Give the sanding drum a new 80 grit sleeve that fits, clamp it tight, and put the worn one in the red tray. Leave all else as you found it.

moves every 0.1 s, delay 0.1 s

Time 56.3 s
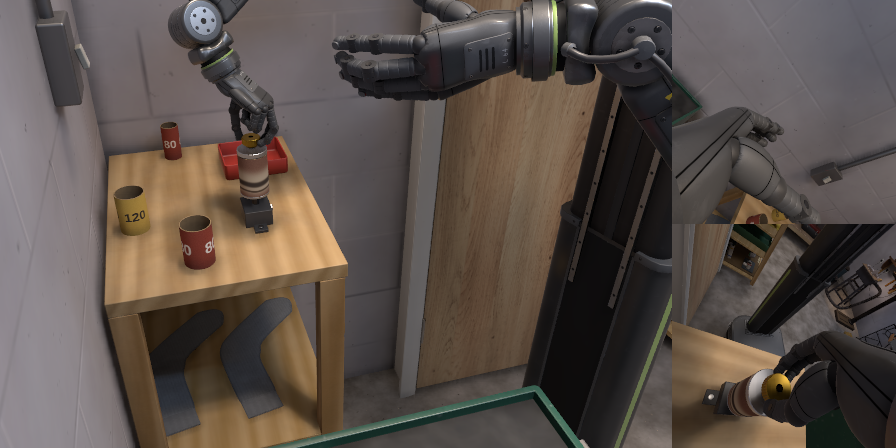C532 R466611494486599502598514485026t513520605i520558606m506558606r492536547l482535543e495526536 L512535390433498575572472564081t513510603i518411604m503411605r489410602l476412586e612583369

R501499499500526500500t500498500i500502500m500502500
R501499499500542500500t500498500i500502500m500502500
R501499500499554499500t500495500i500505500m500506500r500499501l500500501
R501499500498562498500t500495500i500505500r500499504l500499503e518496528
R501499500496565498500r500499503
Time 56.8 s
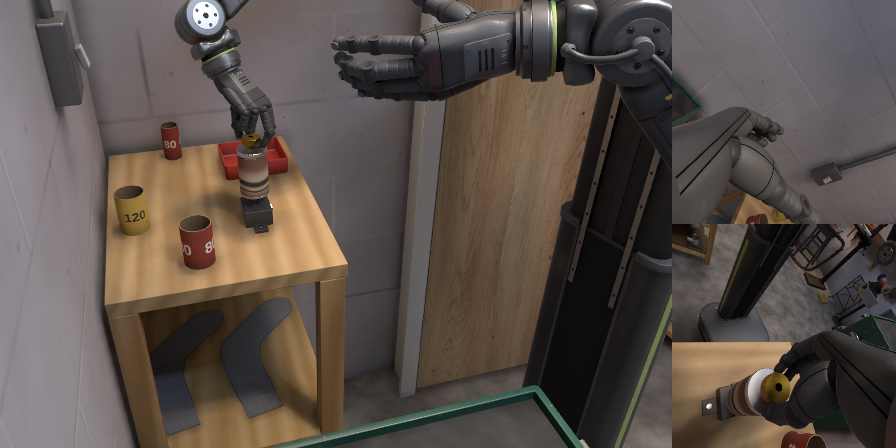C532 R465611494490599509576513437036t513515605i520563606m506564606r492535548l482535544e500526544 L512535390433498575572472564081t513510603i518411604m503411605r489410602l476412586e612583369

R501499500496566498500r500498503l501498503
R500499501495566499500r500498503l501499503
R501499501495563500500l501499503
R501499501496559501500
R502499500496553502500r500500501
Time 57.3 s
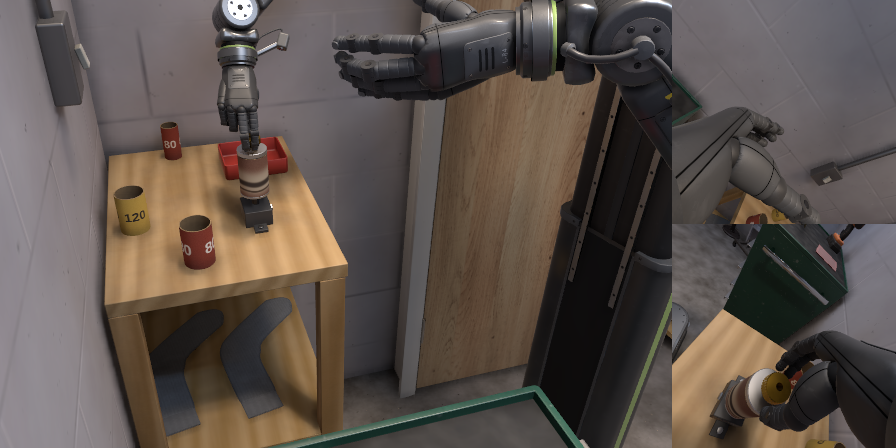C532 R465611494500600509500509400041t513512605i520566605m506566606r492533553l482533548e509525555 L512535390433498575572472564081t513510603i518411604m503411605r489410602l476412586e612583369

R502498499496547502500r500500501l500500501
R503498498496542502500
R503498498497541502500r500501501
R502498499497543502500
R500498499498546503500r500501501
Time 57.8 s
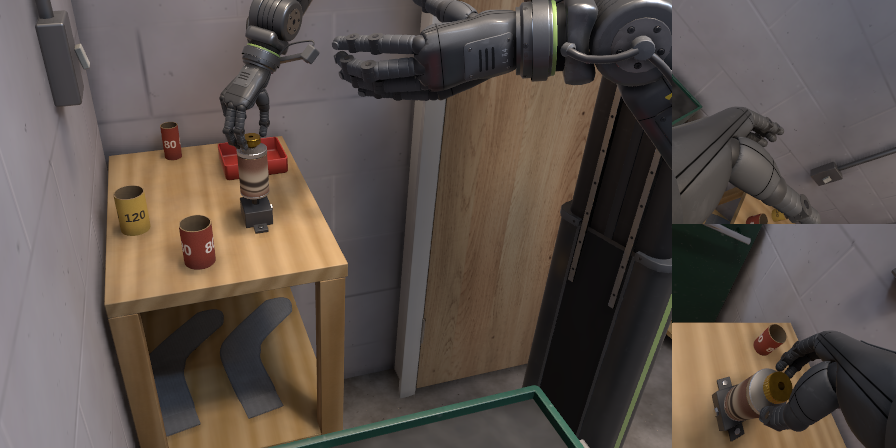C532 R466611494503600503431505428041t513512605i520566605m506566606r492533555l482533550e515524561 L512535390433498575572472564081t513510603i518411604m503411605r489410602l476412586e612583369

R499498499498551504500
R499498499499557504500
R499498499499558503500
R500498499500553502500
R501499500501539501500e479506478
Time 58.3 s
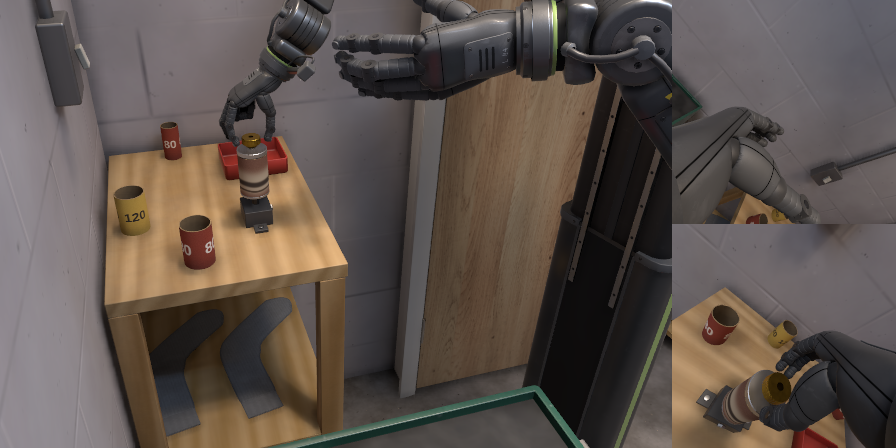C532 R466611494501600500401501490041t513512605i520566605m506566606r492534555l482533550e511526557 L512535390433498574572472564081t513510603i518411604m503411605r489410602l476412586e612583369

R502499500501523501500
hold
hold
hold
hold
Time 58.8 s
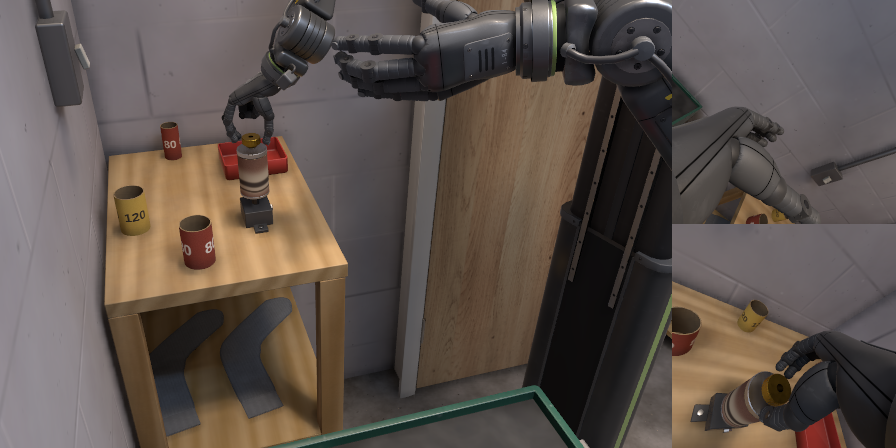C532 R466611494500600500403500525041t513512605i520566605m506566606r492534555l482533550e506528551 L512535390433498575572472564081t513510603i518411604m503411605r489410602l476412586e612583369

R501500500500499499500t500503500i499497500m500496499
R500500500500497499500t500505500i499494500m500494499
R501500500500495499500t500505500m500494500
R501499500500491500500t500505500i500494500m500495500
R502499500500481500500t500504500m500496500
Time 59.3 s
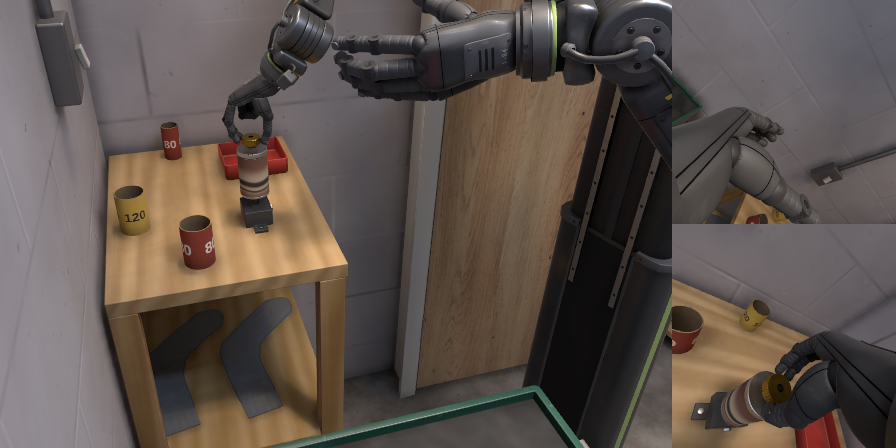C532 R465611494501600500403501523032t513516605i520561606m506561605r492534555l482533550e506527552 L512535390433498575572472564081t513510603i518411604m503411605r489410602l476412586e612583369

R501499501500469500500t500504500
R501499501500454500500t500504499i500498499
R502499501499444500500t500511497i499495498m499495498r500500498l500501498
R502499501499445500500t500517495i499492498m499492497l501500498
R502499501499452500500i499491498m499491497r500500497l501500498
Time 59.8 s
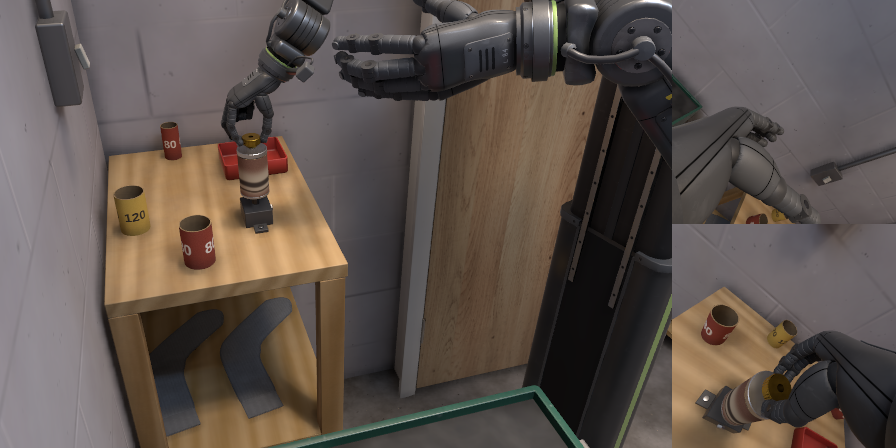C532 R466611494502600501406502465025t514520604i520558605m505558605r492534554l482533549e514524560 L512535390433498575572472564081t513510603i518411604m503411605r489410602l476412586e612583369

R501498500499458500500t499516496i499490498m500490497l501500498
R501498500499461500500r500500498l500500498
R500498500499463501500t498515496r500500498l500500498
R500499501499465501500r500500498l500500498
R500499501499466501500
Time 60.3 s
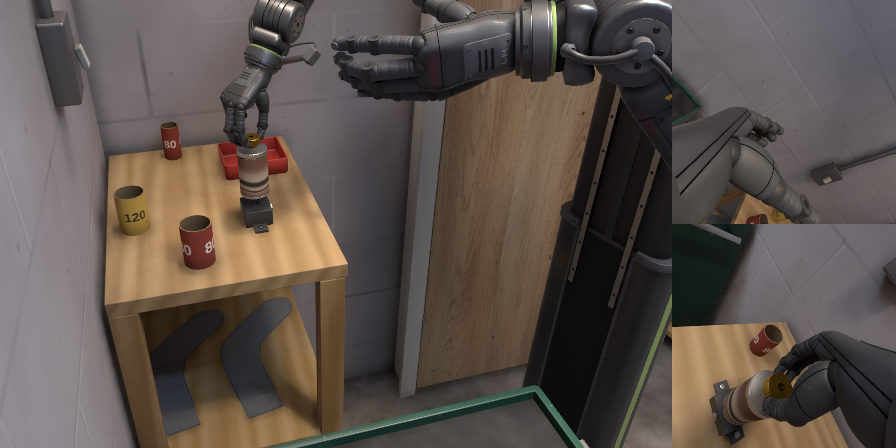C532 R466611494502600501440502420025t514521604i520558605m505558605r492534551l482533546e516524561 L511535390433498574572472564081t513510603i518411604m503411605r489410602l476412586e612583369

R500499501499461500500r500500498l500501498
R500499500499451499500
R501498500499441499500e474506475
R501498499498434499500t497515496r500501499l500501499
R500498499498432499500
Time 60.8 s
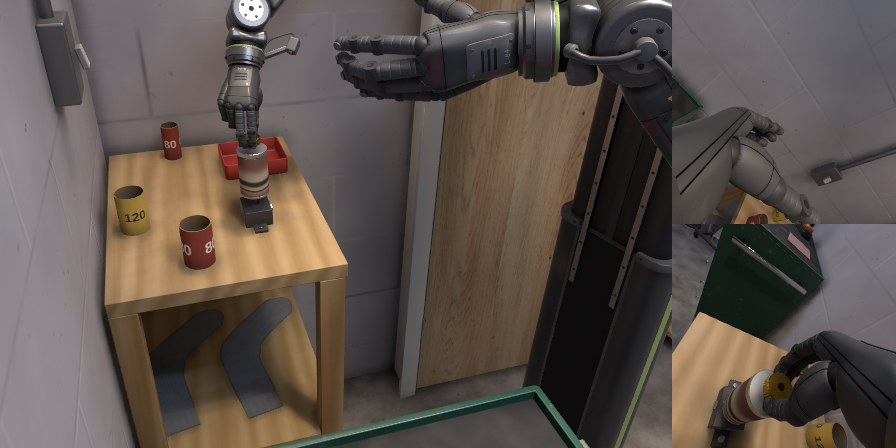C532 R466611494500600502500502400025t514521604i520558605m505558605r492534549l482534544e510525556 L512535389433498574572472564081t513510603i518411604m503411605r489410602l476412586e612583369

R501498499499431499500e466510455
R501498499499435499500m500490496r499501499
R501498499500444499500
R501497499500458499500
R501496499501476500500
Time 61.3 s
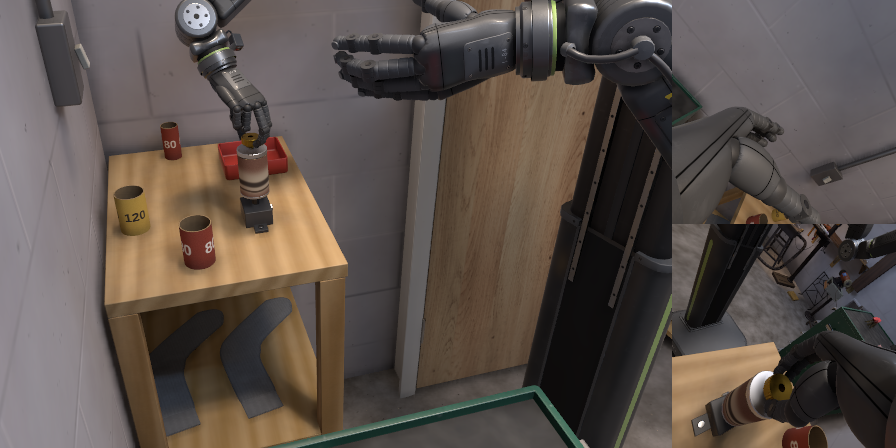C532 R466611494500600500582500443025t512521604i520557605m506558605r491535547l482535543e497529540 L512535390433498574572472564081t513510603i518411604m503411605r489410602l476412586e612583369

R501496499
hold
Rt501516496r500501499
R501498499t501514496i499492498m499491497
Rt502516496m499490497
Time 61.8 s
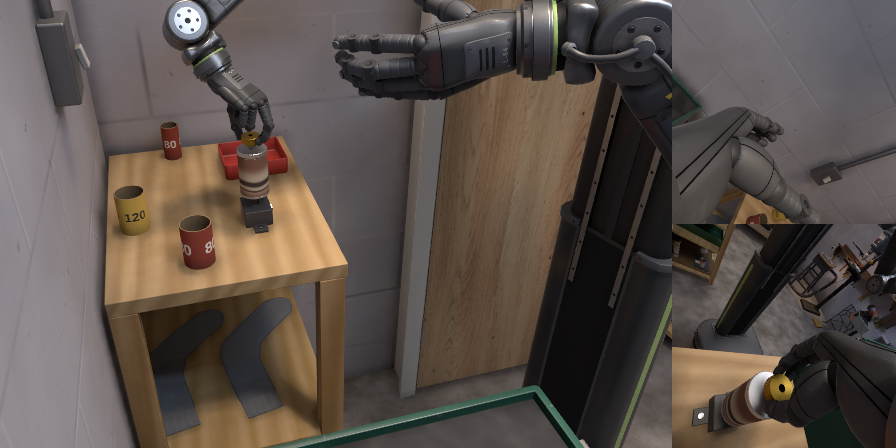C532 R465610494500600500592500461025t511520604i520557605m506559605r491535547l482535543e495530536 L512535390433498575572472564081t513510603i518411604m503411605r489410602l476412586e612583369

hold
Rt501515496
R501495499t501514496e498495498
R501492499e497494498
R501490499t501513497i499493498m500491497e498491499
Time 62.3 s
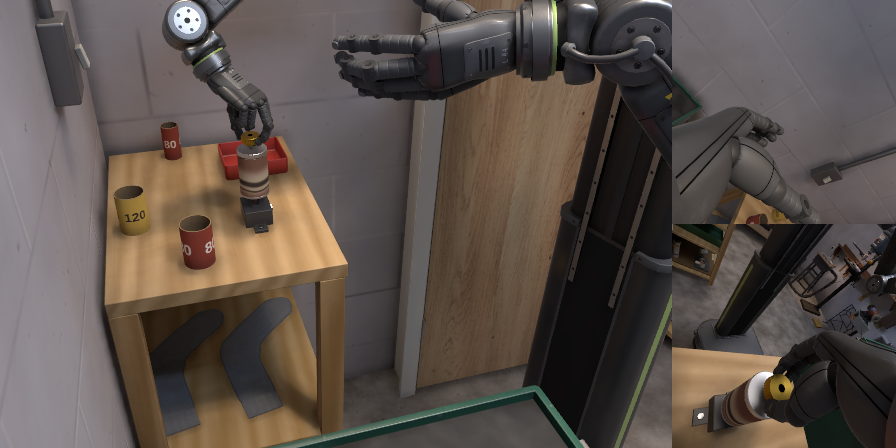C532 R465610494500600500592500461025t512520604i520557605m505558606r491536547l482535543e495529536 L512535390433498575572472564081t513510603i518411604m503411605r489410602l476412586e612583369

R502489498t500511497i499494498m500493497e498492499
R505488490500498500500t500509498i499496499m500495498e497492496
R509487479500495500500
R515491462500491500500t501510498
R519498449500488500500t501512498m500494498
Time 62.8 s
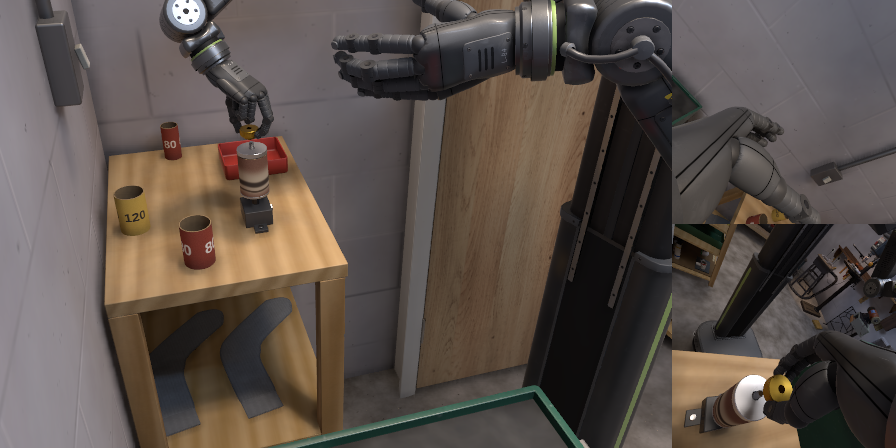C532 R466606491500600500593500463025t512519604i520557605m505558605r491536547l482535543e495525535 L512535390433498575572472564081t513510603i518411604m503411605r489410602l476412586e612583369

R520515446500486499500t501513497i499495499m500493498
R518532451499485499500i499494499e487519454
R514549465499484500500t501513497e490527451
R510559478499484500500m500493497e495534451
R506563488499485501500e501539455
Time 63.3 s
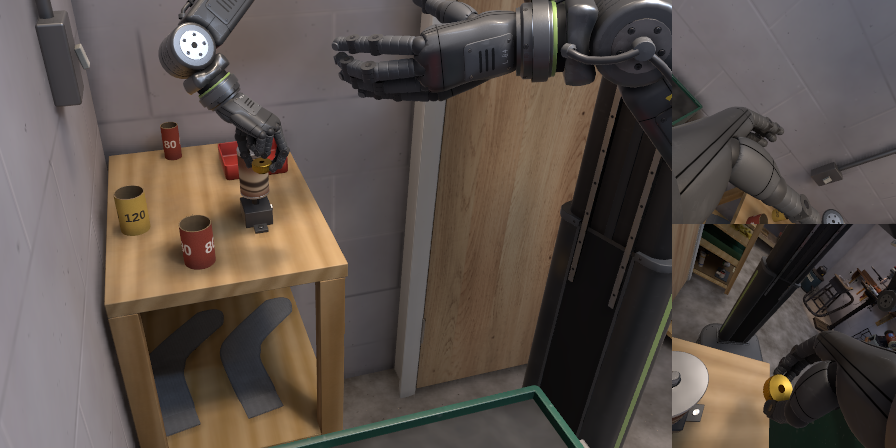C532 R473614471501600500599499483025t512519604i519557605m505558605r491536547l482535543e489531519 L512536390433498574572472564081t513510603i518411604m503411605r489410602l476412586e612583369

R504562494499487501500e506543457
R503554496499489501500
R503545498500492501500
R503533499500495501500
R502523500
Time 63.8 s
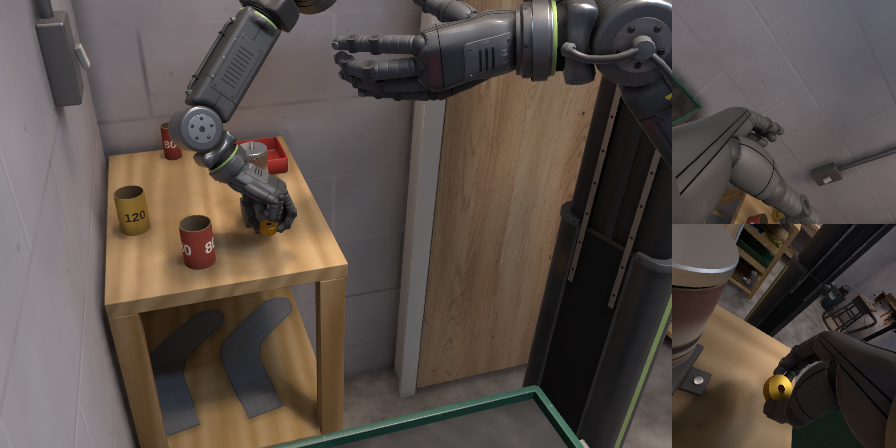C532 R474640467501600500600499502025t512519604i519557606m506558605r491536547l482535543e492548501 L512535390433498574572472564081t513510603i518411604m503411605r489410602l476412586e612583369

R501514501
R501510501
hold
R501502500
hold
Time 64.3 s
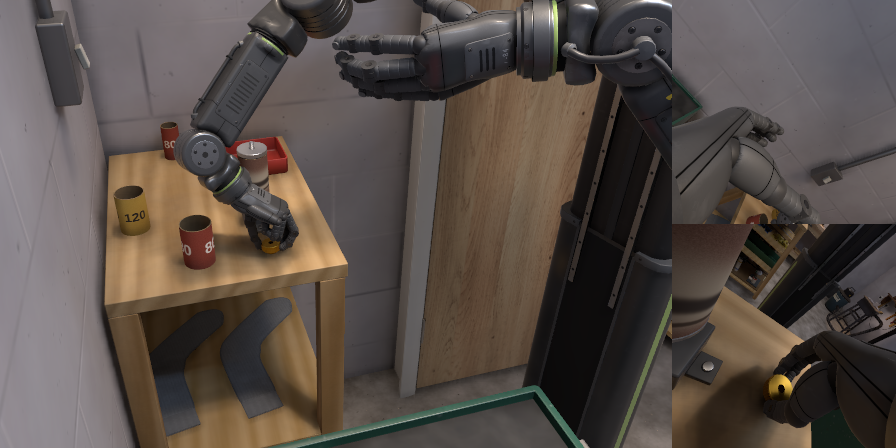C532 R475647467501600500600499504025t512519604i519557606m506558605r491536547l482535543e495554496 L512535390433498574572472564081t513510603i518411604m503411605r489410602l476412586e612583369

hold
hold
Rt501507499i500497499m500496499
Rt500501500i500499500m500499500
Rt500499500i500501500m500501500
Rt500499500i500502500m500502500
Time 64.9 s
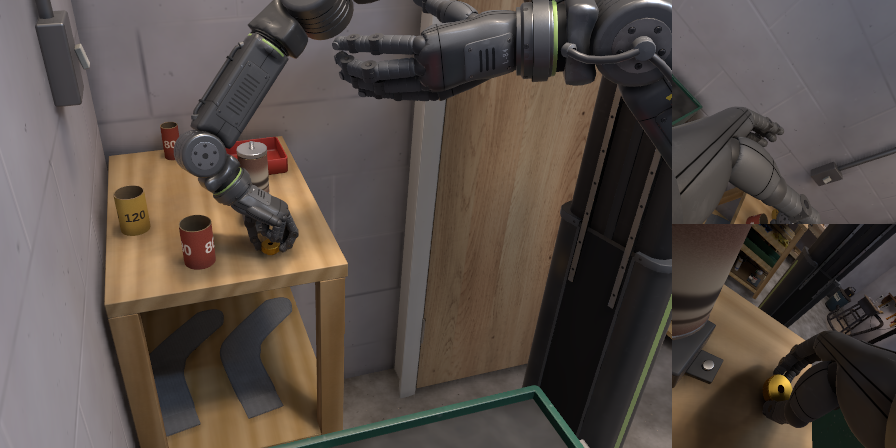C532 R475647467501600500600499504027t512518605i520557606m506558605r491536547l482535543e495555496 L512535390433498575572472564081t513510603i518411604m503411605r489410602l476412586e612583369

Rt500498500i500503500m500502500
Rt500498500i500503500m500503500
Rt500493500i500509500m500507500r500500501l500499502
Rt500488500i500513500m500512500r500498505l500498505
Rt500486500i500515500m500514500r500499504l500499503
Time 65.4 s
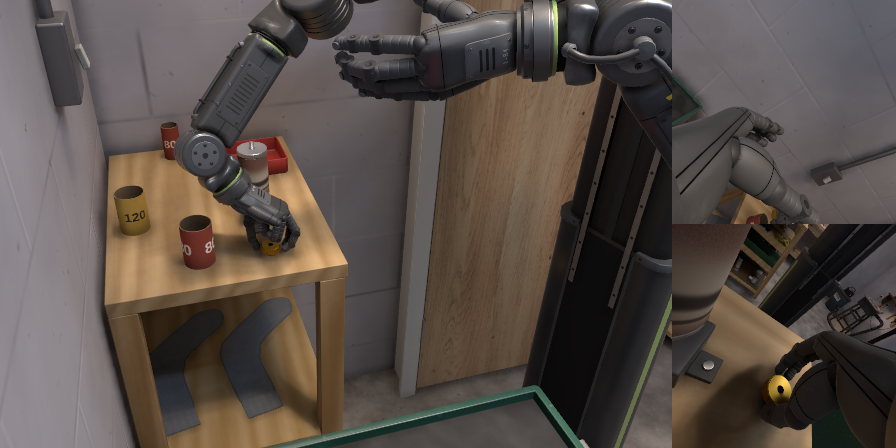C532 R475647467501600500600499504043t512511605i520567606m506567605r491535549l482534545e495554496 L512535390433498575572472564081t513510603i518411604m503411605r489410602l476412586e612583369

Rt500491500l500500502
Rr500498503l501500501
Rr500498503
Rl500500501
Rr500500502l500500501
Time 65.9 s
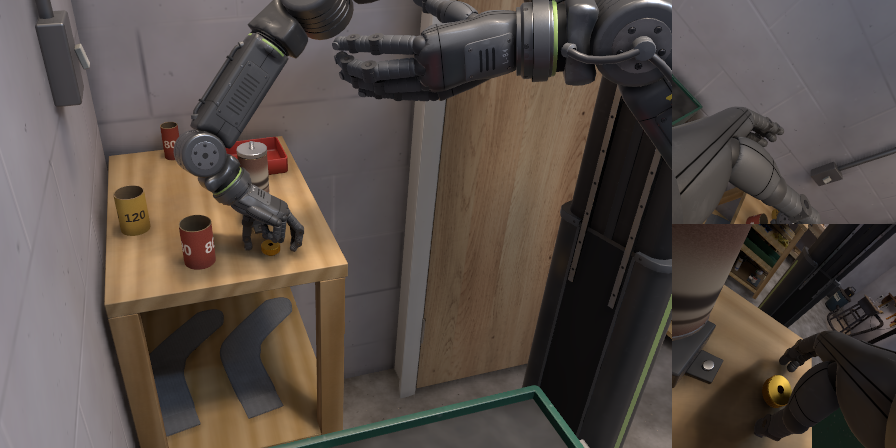C532 R475647467501600500600499504062t512502605i520577606m506577605r492533554l482533548e495555496 L512535390433498575572472564081t513510603i518411604m503411605r489410602l476412586e612583369

R501495500l500500501
R501485501r500501501l500500501
R501474501500503500500r500501501l500500501
R501465502500509500500e488471526
R501460503500517500500l501500501e489468533
R501455503500524500500e491466539
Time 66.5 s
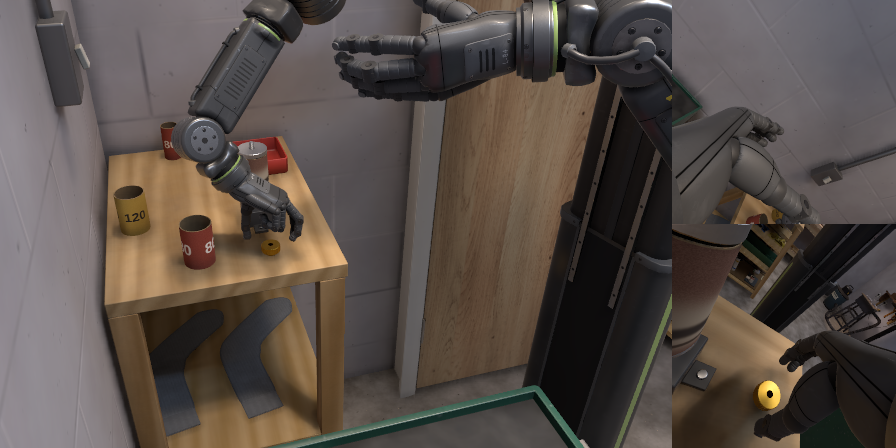C532 R474640467500600500600500500062t512502605i520577606m506577605r492534555l482533549e492548502 L512535390433498575572472564081t513510603i518411604m503411605r489410602l476412586e612583369

R500452504500528499500e496467543
R500450504500529499500e500468544
R499452506500530499500e504471543
R499455507500530499500e507474541
R498460510499530499500
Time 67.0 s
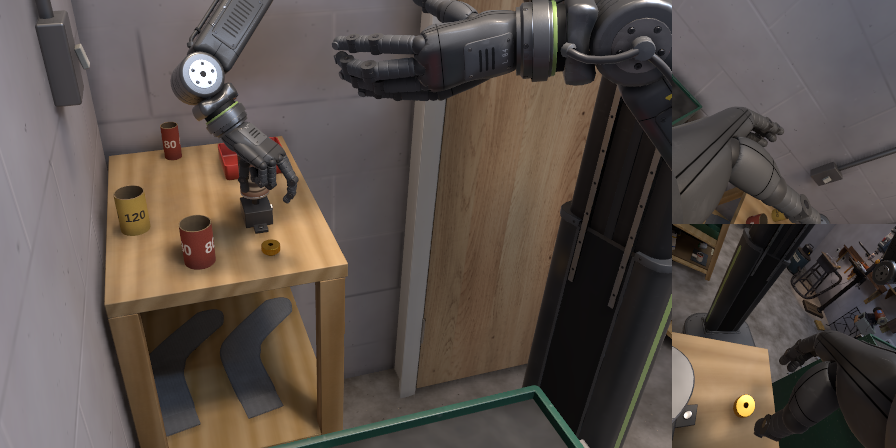C532 R474621469500600500592500462062t512502605i520577606m506577605r492534556l482533550e490534521 L512535390433498575572472564081t513510603i518411604m503411605r489410602l476412586e612583369

R497464514499530500500
R495470520500530500500
R492476528500530499500
R489483535500530499500
R487490542500530500500
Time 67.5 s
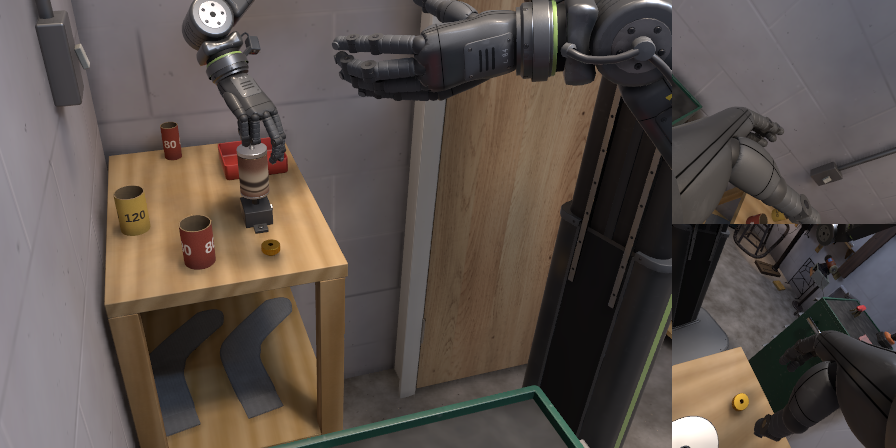C532 R472606476500600500566500425062t512502605i520577606m506577605r492534556l482533550e497526539 L512535390433498575572472564081t513510603i518411604m503411605r489410602l476412586e612583369

R487498542500528500500
R489507537500524500500
R492516527500517500500
R496523515500510500500
R499524507
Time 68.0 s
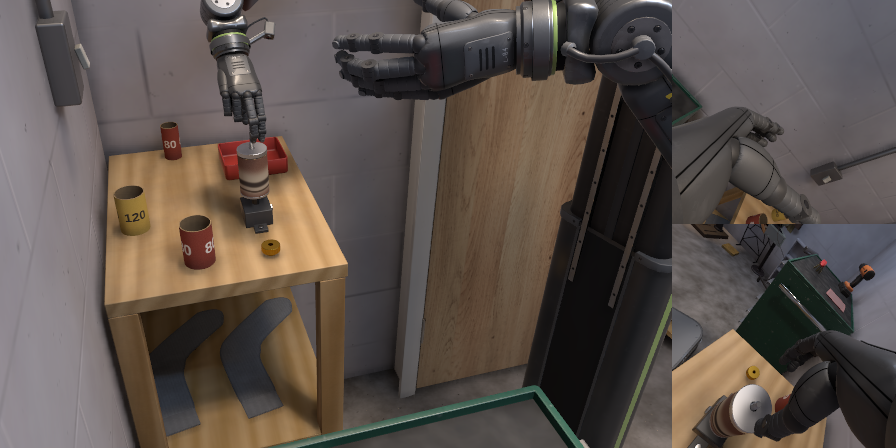C532 R466606492501600499533499406062t512502605i520577606m506577605r492534556l482533550e506525552 L512535390433498575572472564081t513510603i518411604m503411605r489410602l476412586e612583369

R501520501
R502514500e493502492
R502510500e494501493
R501506500e496501495
hold
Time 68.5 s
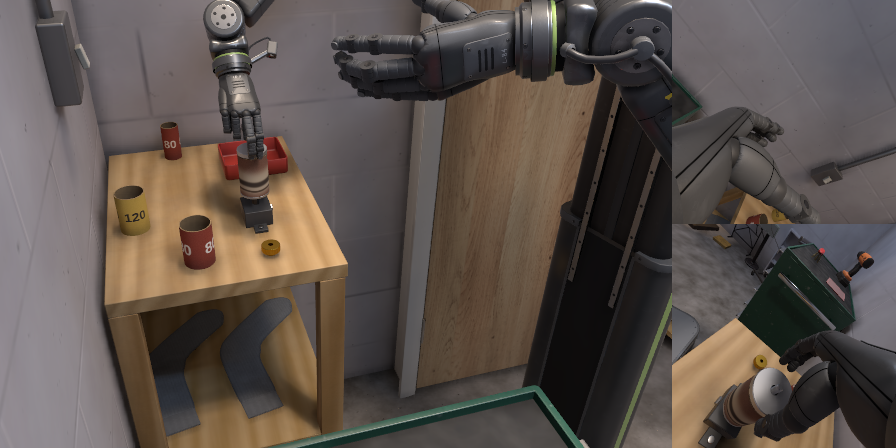C532 R465614494501600499529499404062t512502605i520577606m506577605r492534556l482533550e504527550 L512535390433498575572472564081t513510603i518411604m503411605r489410602l476412586e612583369

R501501499
hold
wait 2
Rt501504500i500497500m500495500
Rt501509500i500491500m500489500
Rt500510500i500490500m500488500
